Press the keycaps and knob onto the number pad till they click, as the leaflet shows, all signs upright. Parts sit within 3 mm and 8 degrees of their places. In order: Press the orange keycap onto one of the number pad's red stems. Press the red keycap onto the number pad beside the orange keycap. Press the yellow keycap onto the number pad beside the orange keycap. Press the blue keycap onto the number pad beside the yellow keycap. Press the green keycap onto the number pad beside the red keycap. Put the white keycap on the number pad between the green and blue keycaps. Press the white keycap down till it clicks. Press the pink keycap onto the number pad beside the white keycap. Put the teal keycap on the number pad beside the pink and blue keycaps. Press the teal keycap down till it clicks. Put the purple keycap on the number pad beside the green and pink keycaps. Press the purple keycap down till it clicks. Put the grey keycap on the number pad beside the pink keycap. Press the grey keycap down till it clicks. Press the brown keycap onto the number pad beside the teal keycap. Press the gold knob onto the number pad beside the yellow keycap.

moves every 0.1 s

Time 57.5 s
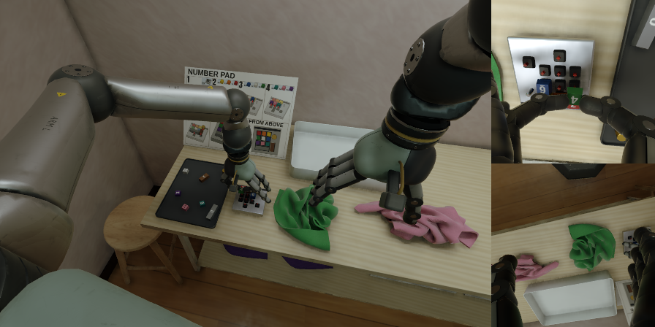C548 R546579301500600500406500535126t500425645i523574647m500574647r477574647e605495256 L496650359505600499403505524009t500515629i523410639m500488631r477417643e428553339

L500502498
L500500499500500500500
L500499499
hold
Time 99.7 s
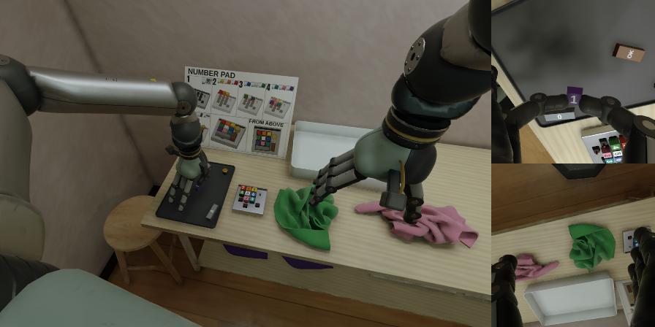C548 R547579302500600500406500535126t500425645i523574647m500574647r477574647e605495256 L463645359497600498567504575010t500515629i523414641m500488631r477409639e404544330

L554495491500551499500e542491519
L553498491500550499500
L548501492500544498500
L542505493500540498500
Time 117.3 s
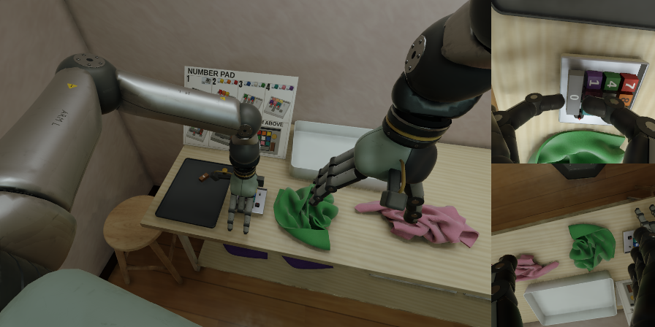C548 R546579301500600500406500535126t500425645i523574647m500574647r477574647e605495256 L498652349500600499520500598017t500518629i523404634m500484631r477404635e433548340

L499499497499500500500
L498499494498500501500i500497497r500497497
L498499493498500501500
L499499494498500500500i500499499r500499499
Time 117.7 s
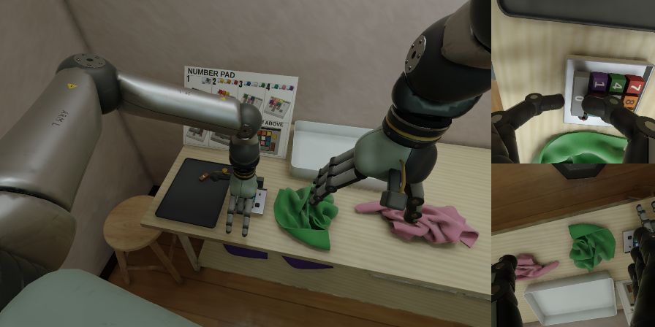C548 R546579301500600500406500535126t500425645i523574647m500574647r477574647e605495255 L498652347499600497520503598017t500518629i523399630m500484631r477399630e433548340

L499499494
L499499493498500500500
L499500494
L500502497
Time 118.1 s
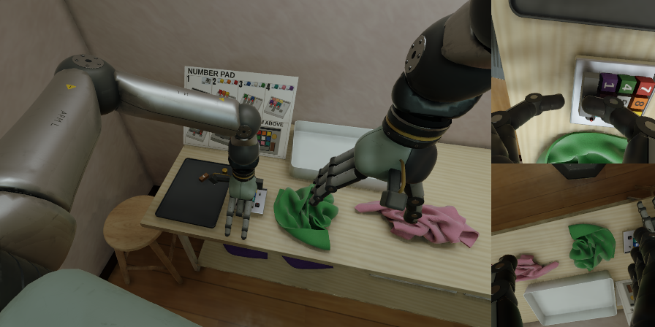C548 R546579301500600500406500535126t500425645i523574647m500574647r477574647e605495256 L497652345499600495520505598017t500518629i523398629m500484631r477398629e432549340

L500504499
L500504499
L500505499
hold
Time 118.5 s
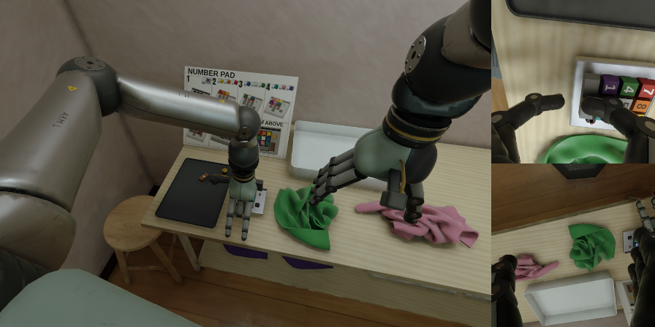C548 R546579302500600500406500535126t500425645i523574647m500574647r477574647e605495256 L497653345500600495520505598016t500517627i523398629m500484631r477398629e433550340

L500499499
L500499498t500502503
hold
hold
hold
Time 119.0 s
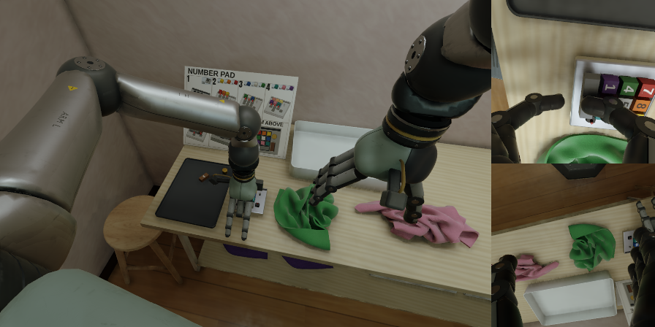C548 R546579302500600500406500535126t500425645i523574647m500574647r477574647e605495256 L497653345499600495520505598016t500517628i523398629m500484631r477398629e433549340

L500500499
Lt500504503m500498500
L500497499500499501500t500508503m500495500
L499493499500498501500t500513502m500492500
L497491501500495500500t500515502m500491500
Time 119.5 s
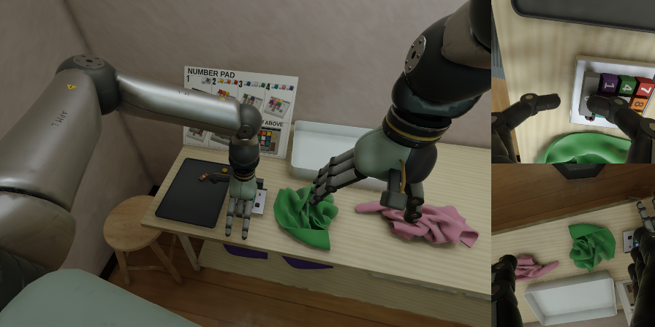C548 R546579301500600500406500535126t500425645i523574647m500574647r477574647e605495256 L497651345499600495518505598030t500526631i523398629m500478631r477398629e433549340

L495491504500490500500t500507500
L492491507500484500500t500501499e494495498
L489492509500479500500t500498498e491488498
L486492513500472500500e488491497
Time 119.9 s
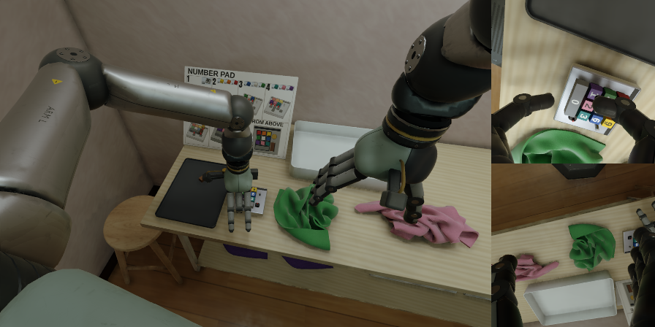C548 R546579301500600500406500535126t500425645i523574647m500574647r477574647e605495256 L493648349500600495490505599038t500529629i523398629m500473631r477398629e429546339

L484493515500466500500
L481494518500460500500
L478495520500455501500
L477496522500452501500
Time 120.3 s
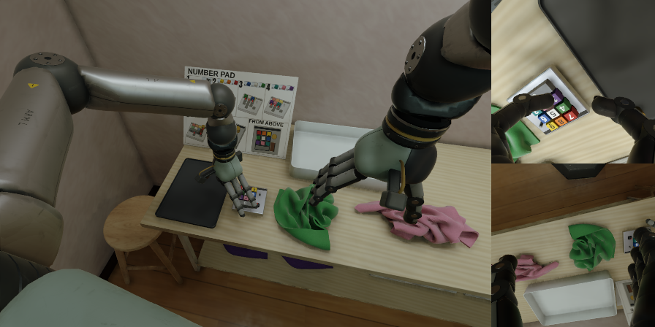C548 R546579301500600500406500535126t500425645i523574647m500574647r477574647e605495256 L485645358503600495433506574038t500529629i523398629m500473631r477398629e420547337

L476498523501450500500e482506493
L476499523501449500500e483503494
L476499523500449501500
L477501522500451501500
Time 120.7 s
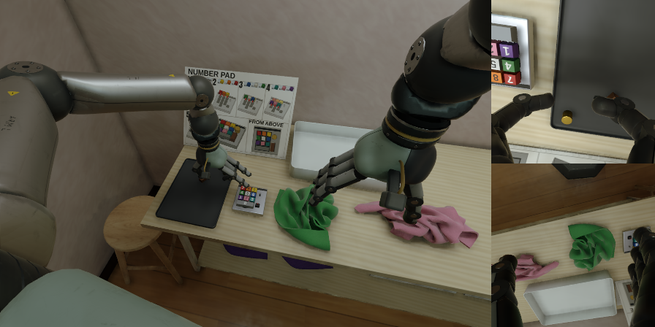C548 R546579302500600500406500535126t500425645i523574647m500574647r477574647e605495256 L474646369505600499400505505038t500529629i523398629m500473631r477398629e412549334

L478504520500453501500
L481504519501458500500
L483505516501463500500
L486505513501470501500
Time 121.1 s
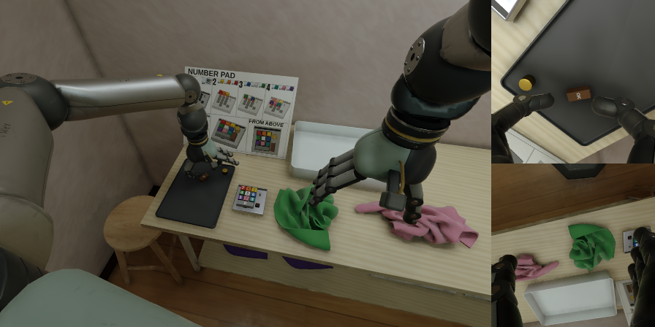C548 R546579301500600500406500535126t500425645i523574647m500574647r477574647e605495256 L465648377505600502416505447038t500529629i523398629m500473631r477398629e408553332

L489506510500476501500e502504500
L493507507500482500500e502503500
L495507504501488500500e501503500
L497506501501493500500
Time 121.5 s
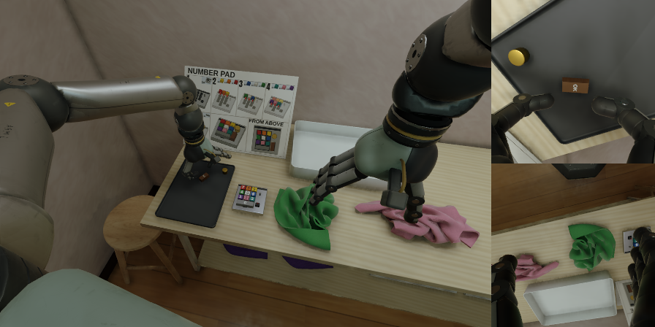C548 R546579301500600500406500535126t500425645i523574647m500574647r477574647e605495255 L462651380504600503431505428038t500529629i523398629m500473631r477398629e408554332

L499505500
L500503499
hold
hold
hold
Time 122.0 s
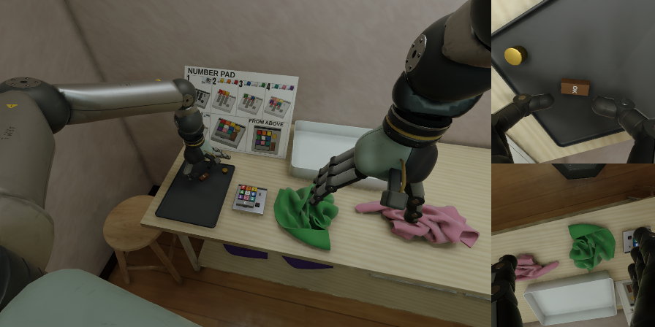C548 R546579301500600500406500535126t500425645i523574647m500574647r477574647e605495255 L462652380504600504432505427038t500529629i523398629m500473631r477398629e408555332

L501503499
L501507499
L501509499
L501509499
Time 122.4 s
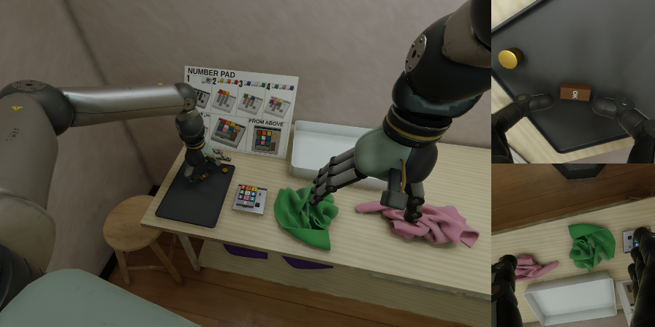C548 R546579301500600500406500535126t500425645i523574647m500574647r477574647e605495255 L462656380504600504432505427038t500529629i523398629m500473631r477398629e409556332

L501508499
L500505499
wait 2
Lt500498500m500502500
Lt500495500m500505500
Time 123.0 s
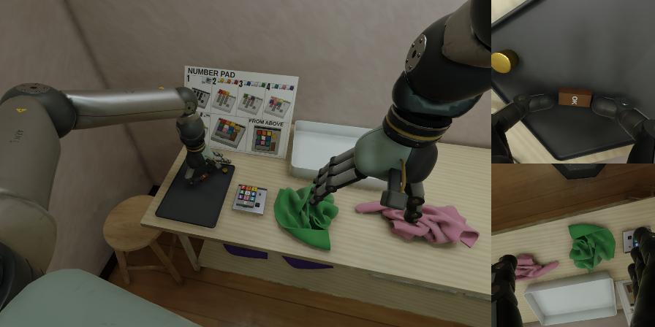C548 R546579301500600500406500535126t500425645i523574647m500574647r477574647e605495255 L462658380504600504432505427037t500528629i523398629m500473631r477398629e409557332

Lm500505500
Lt500496500m500505500
Lt500497500m500505500
Lt500502499m500501499
Lt500500499i500502502m500504498r500502502
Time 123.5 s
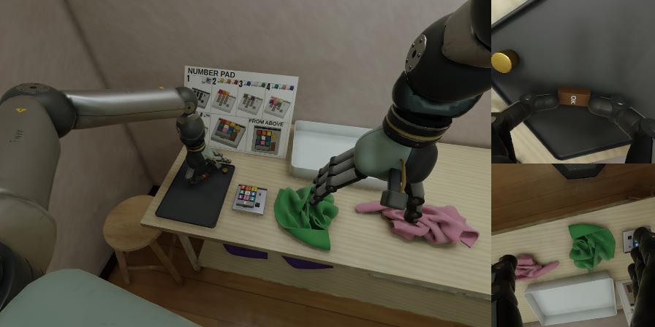C548 R546579301500600500406500535126t500425645i523574647m500574647r477574647e605495255 L462658380504600504432505427029t500525629i523398629m500478631r477398629e409557332

Lt500499498i500506505m500505497r500506505
Lt500497499i500506505m500506498
Li500506505r500506505
Li500506505r500506505
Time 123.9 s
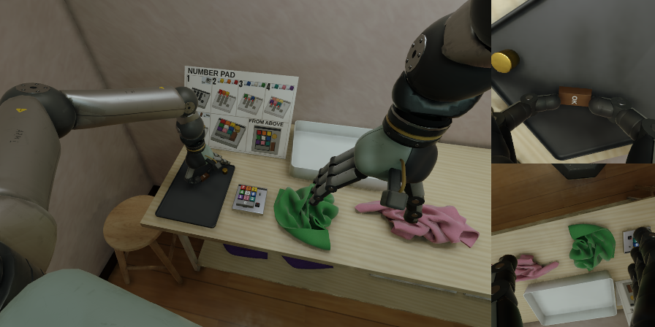C548 R546579301500600500406500535126t500425645i523574647m500574647r477574647e605495255 L462658380504600504432505427028t500525629i523404635m500479630r477404635e409557332

Li500507505r500506505
Li500507504r500504503
L501498498
L501494498i500505503
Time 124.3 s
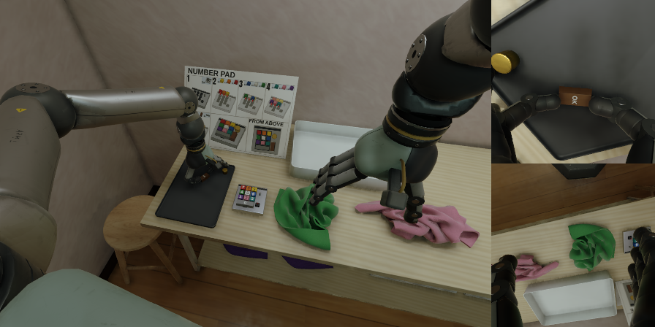C548 R546579301500600500406500535126t500425645i523574647m500574647r477574647e605495255 L462658380504600504432505427028t500525629i523412640m500480630r477408638e409557332

L502488498500501500500i500506503
L504485497500505501500
L506485495500510501500
L510486492500516500500
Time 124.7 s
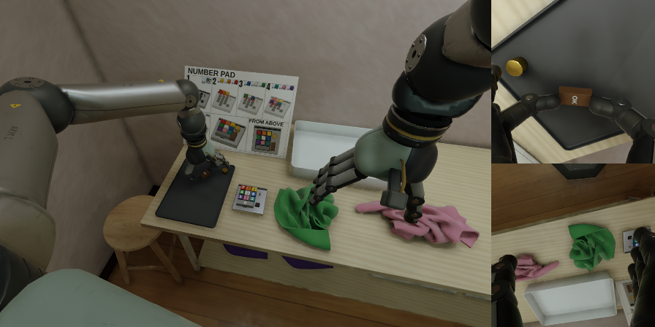C548 R546579301500600500406500535126t500425645i523574647m500574647r477574647e605495255 L464652379503600503424505435028t500525629i523418643m500480630r477408638e409555332

L514486490500521500500
L518487487500528500500
L522488485500535500500e511491506
L525490482499540500500e515490507
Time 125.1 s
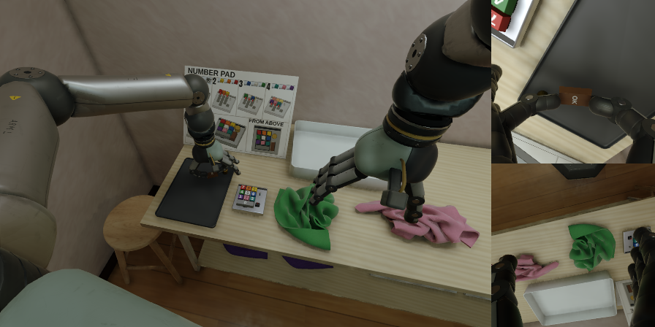C548 R546578301500600500406500535126t500425645i523574647m500574647r477574647e605495255 L473646373505600501403505477028t500525629i523418643m500480630r477408638e412551334

L528491481499544500500e518491508
L530493479500547500500e520490508
L532494478500551500500
L533496477499553500500
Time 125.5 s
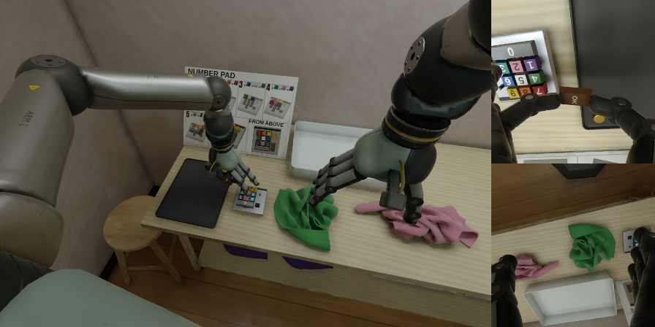C548 R546579301500600500406500535126t500425645i523574647m500574647r477574647e605495256 L486645364504600497413505549028t500525629i523418643m500480630r477408638e420548337

L532498478499551499500
L531500479500549499500e530491506
L529501479500547500500e531492506
L526501482500542500500e531495504
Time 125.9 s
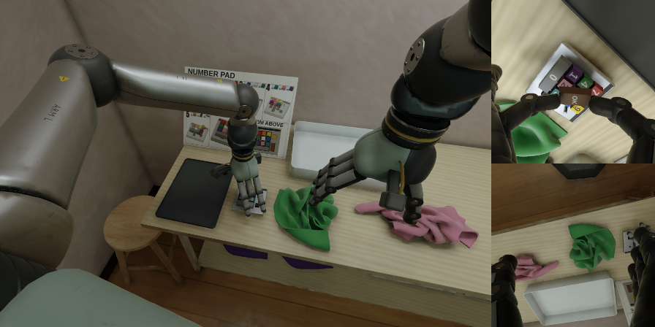C548 R546579301500600500406500535126t500425645i523574647m500574647r477574647e605495256 L499646356501600495468505595028t500525629i523418643m500480630r477408638e432545339

L523503484500537500500
L519505486500531500500
L515504489500524499500
L510506492499517499500
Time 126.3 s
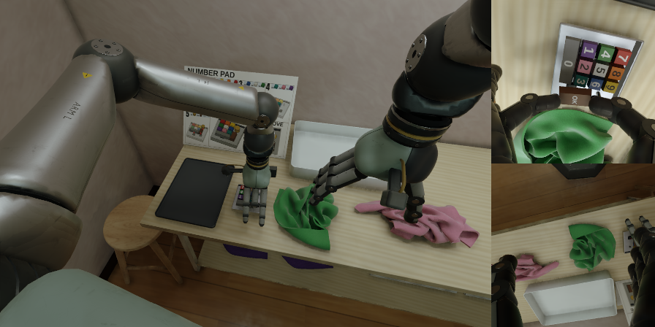C548 R546579301500600500406500535126t500425645i523574647m500574647r477574647e605495255 L507647350499600495511505599028t500525629i523418643m500480630r477408638e442543340

L507506494500512500500
L504506496500507500500
L502505498500503500500
L500503498
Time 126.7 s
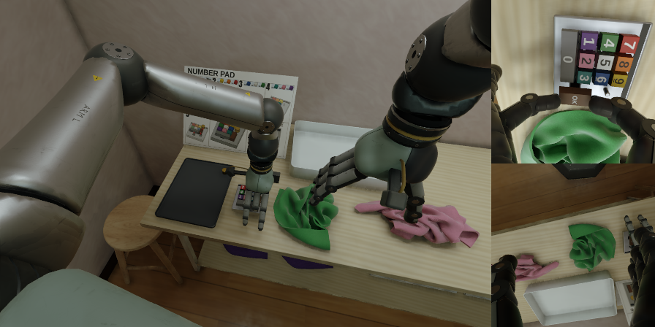C548 R546579301500600500406500535126t500425645i523574647m500574647r477574647e605495255 L509650349498600495521506598028t500525629i523418643m500480630r477408638e445544340

hold
hold
hold
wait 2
L500500500
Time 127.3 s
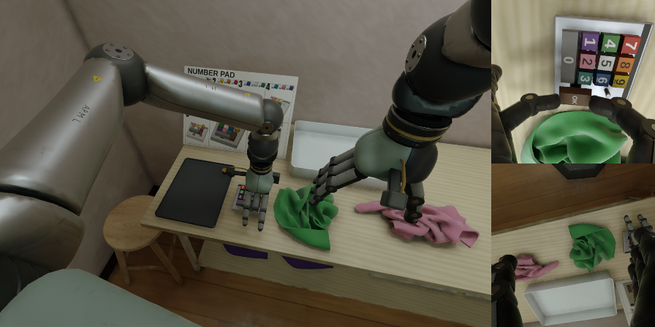C548 R546579301500600500406500535126t500425645i523574647m500574647r477574647e605495255 L508650349499600495520505598028t500525629i523418643m500480630r477408638e445544340

L499501500500501499500
L499502499
L499503499
L500503499
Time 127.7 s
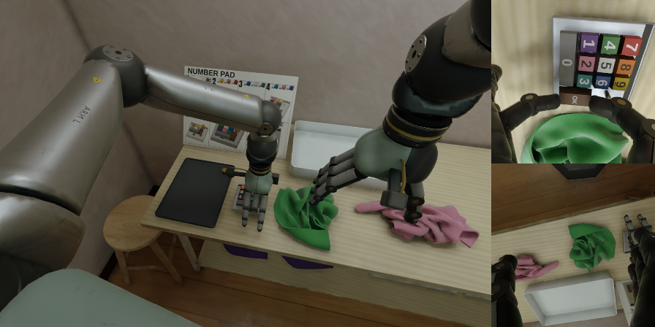C548 R546579301500600500406500535126t500425645i523574647m500574647r477574647e605495255 L508651349499600495521505598028t500525629i523418643m500480630r477408638e445545340

L500503499
L500503499
L500503499
L500504499
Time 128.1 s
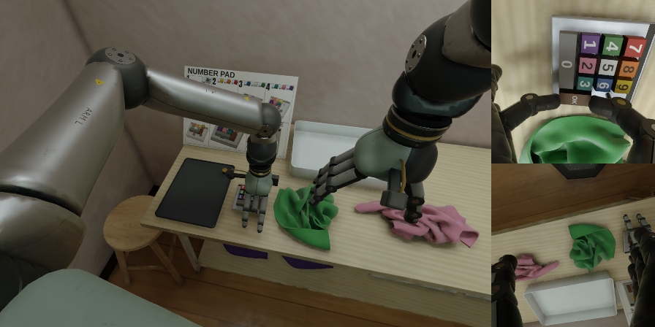C548 R546579301500600500406500535126t500425645i523574647m500574647r477574647e605495256 L508653349499600495521505598028t500525629i523418643m500480630r477408638e445546340

L500505499
L500504499
hold
L500499499
hold
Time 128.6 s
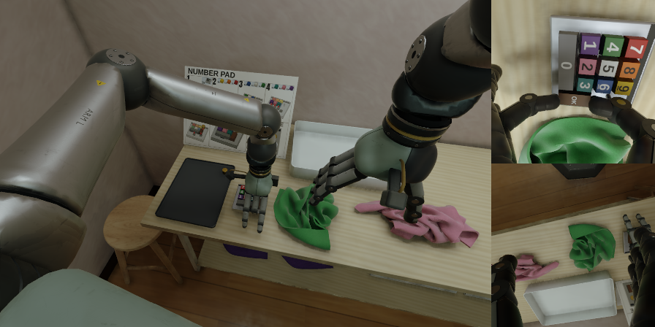C548 R546579302500600500406500535126t500425645i523574647m500574647r477574647e605495256 L508653350499600495521505598028t500525629i523418643m500479630r477408638e445547341

hold
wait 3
Lt500498499m500503499
Lt500500499m500501500
Lt500501500m500499500
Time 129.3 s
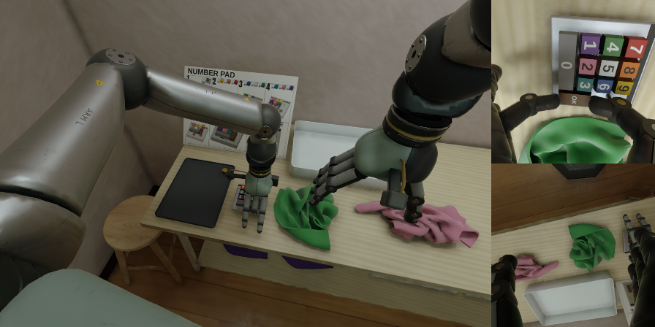C548 R546579301500600500406500535126t500425645i523574647m500574647r477574647e605495255 L508653349499600495521505598029t500525628i523418643m500479630r477408638e445546340

hold
Lt500502500m500498500
Lt500502500m500498500
Lt500504500i500497499m500495500r500499499
Lt500502500i500490494r500494495
Li500485491r500492494
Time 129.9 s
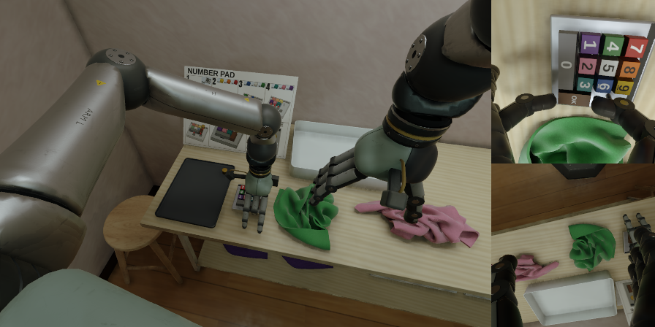C548 R546579301500600500406500535126t500425645i523574647m500574647r477574647e605495255 L508653349499600495521505598036t500528628i523414641m500475630r477407637e445547340

Li500486490r500492493
Lt500500501i500490493r500494495
Li500496496
L499495501i500497498
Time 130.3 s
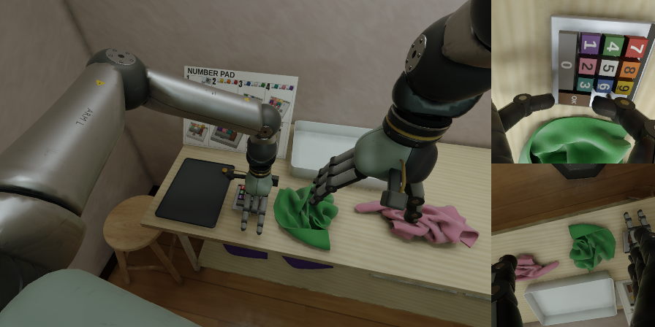C548 R546579301500600500406500535126t500425645i523574647m500574647r477574647e605495255 L508653349499600495521505598038t500529629i523402633m500473630r477398630e445547340

L497488503i500496496r500499499
L491484510
L483483520
L475485531t500496500m500503500
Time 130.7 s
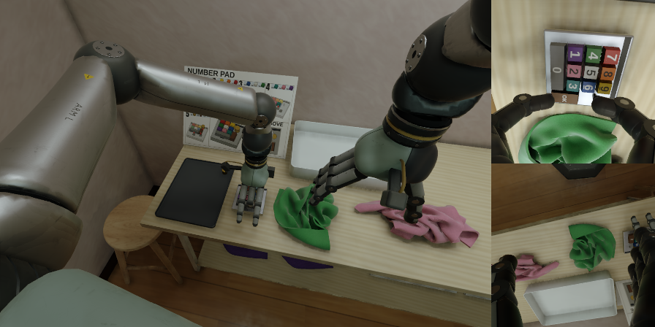C548 R546579301500600500406500535126t500425645i523574647m500574647r477574647e605495256 L504647355499600495521505598038t500529629i523398630m500473630r477398629e441543340

L468490540t500495500m500505500
L465494546t500495500m500505500
L463498548500499501500m500505500
L466503543t500497500m500503500
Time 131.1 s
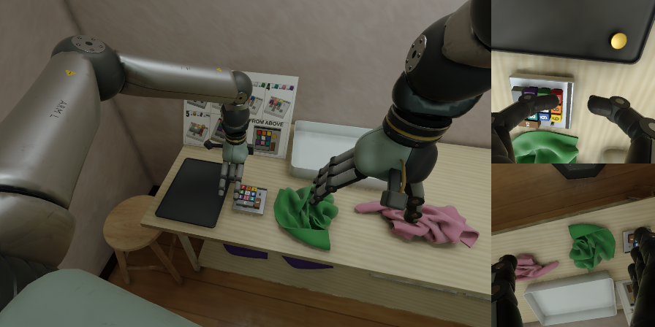C548 R546579301500600500406500535126t500425645i523574647m500574647r477574647e605495255 L490645374499600494521506598028t500524629i523398629m500479630r477397629e436542339

L472509534t500502500m500501500e504505501
L481512523501500500500t500499499i500502502m500504499r500503502
L490512513t500500499i500499500m500501500r500501500
L496510505t500499499m500501500r500499500
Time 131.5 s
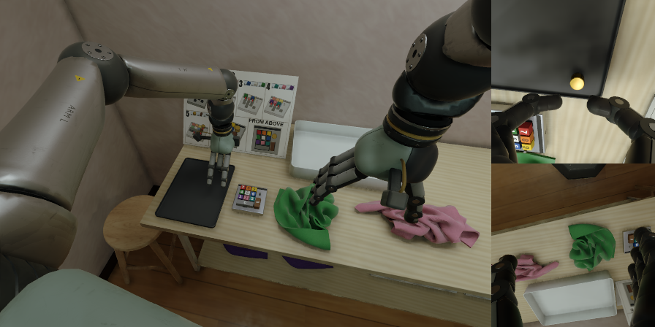C548 R546578301500600500406500535126t500425645i523574647m500574647r477574647e605495255 L480650386499600494521506598024t500523629i523398630m500482630r477400631e437544340

Lt500498500m500499501
hold
L500499498m500499500
hold
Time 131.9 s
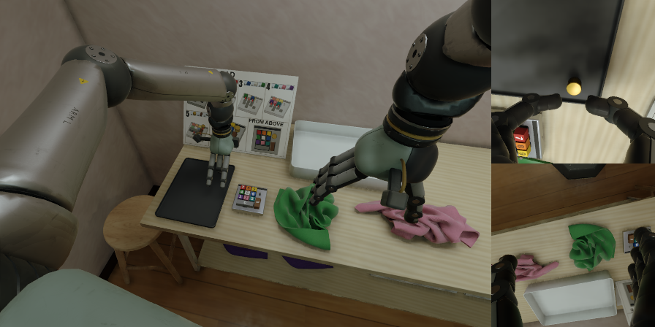C548 R546578301500600500406500535126t500425645i523574647m500574647r477574647e605495255 L480651386499600495521505598023t500522629i523397629m500481631r477398629e437545340

hold
L500503498
L500507498
L500510498
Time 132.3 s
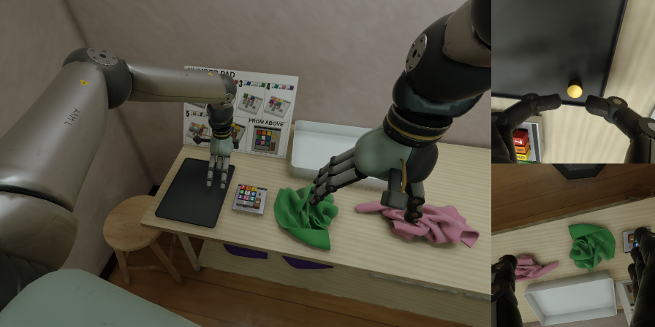C548 R546578301500600500406500535126t500425645i523574647m500574647r477574647e605495255 L480653386499600495521505598023t500522629i523397629m500480630r477398629e437546340

L500510498
L500508498
L500505498500499500500
hold
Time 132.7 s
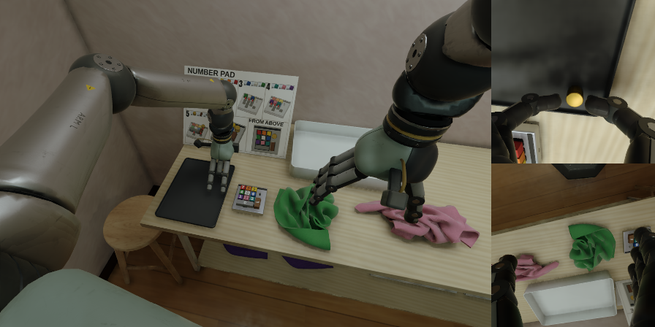C548 R546578301500600500406500535126t500425645i523574647m500574647r477574647e605495255 L480657386499600495520505598023t500522629i523397629m500480630r477398629e438549340

hold
Lt500498500m500502500
Lt500495500m500505500
hold
Lt500496500m500505500
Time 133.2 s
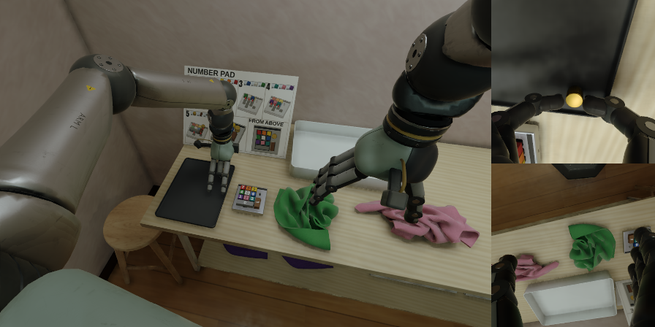C548 R546578301500600500406500535126t500425645i523574647m500574647r477574647e605495255 L480657386499600495520505598016t500518629i523397629m500484630r477398629e438549340

Lt500497500m500505500
Lt500501500m500501500
Lt500500499i500503502m500504498r500502502
Lt500498498i500506505m500505497r500506505
Lt500496498i500506505m500506497r500506505
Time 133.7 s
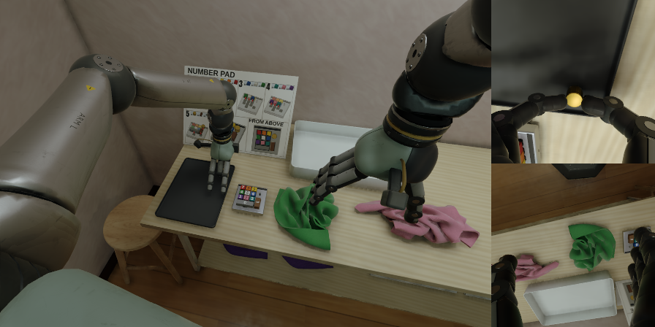C548 R546578301500600500406500535126t500425645i523574647m500574647r477574647e605495255 L480657386499600495520505598013t500518629i523400631m500487630r477400631e438549340

Li500506505m500505498r500506505
Li500506505r500506505
Li500507505r500507505
Li500507504
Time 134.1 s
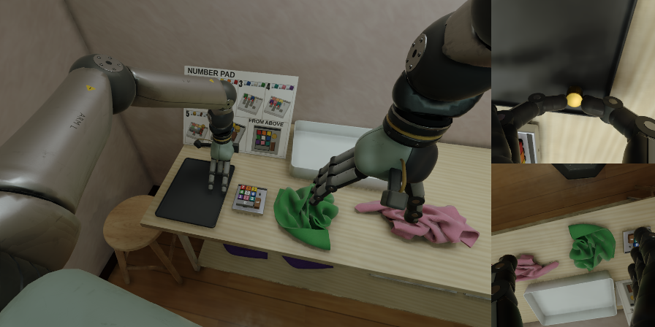C548 R546578301500600500406500535126t500425645i523574647m500574647r477574647e605495255 L480657386499600495520505598013t500517629i523407637m500487630r477407637e438549340

hold
Li500505503r500503502
Li500506503r500504502
L499500498
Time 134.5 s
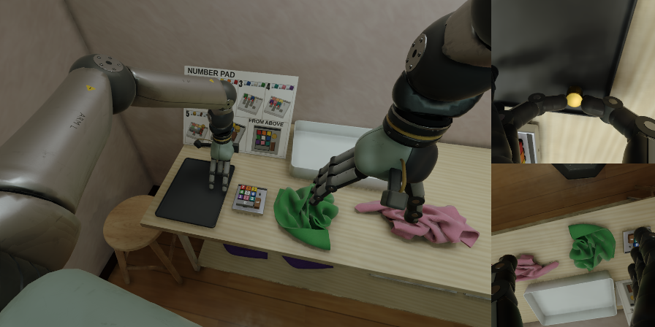C548 R546578301500600500406500535126t500425645i523574647m500574647r477574647e605495255 L480657386499600495520505598013t500517629i523416642m500487630r477413641e438549340

hold
Li500501501r500503502
hold
hold
L503486496
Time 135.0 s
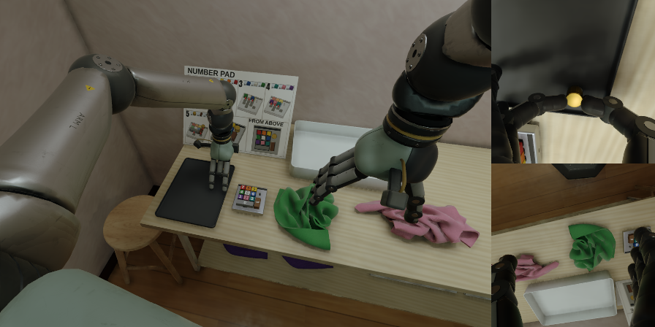C548 R546578301500600500406500535126t500425645i523574647m500574647r477574647e605495255 L480657386499600495520505598013t500517629i523417643m500487630r477417643e437549340

L508473491
L520468481
L532473471
L543480462500501500500
